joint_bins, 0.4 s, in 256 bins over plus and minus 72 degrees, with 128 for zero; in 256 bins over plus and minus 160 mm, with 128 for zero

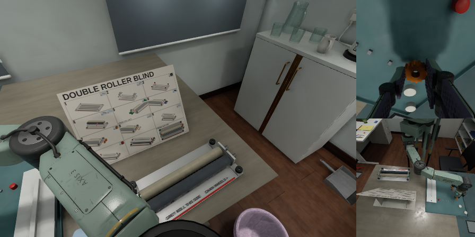R joints -46 93 -93 64 -94 74 -135, 366 706 809, 5 29 -96, -92 38 7, 29. Torso joints 611. Base. Head 2 45. Camera 237 3 1344, 71 2 -70, 3 -100 0

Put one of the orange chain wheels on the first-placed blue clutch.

167 123 136 176 131 117 170 0 128 128 128 128 128 128
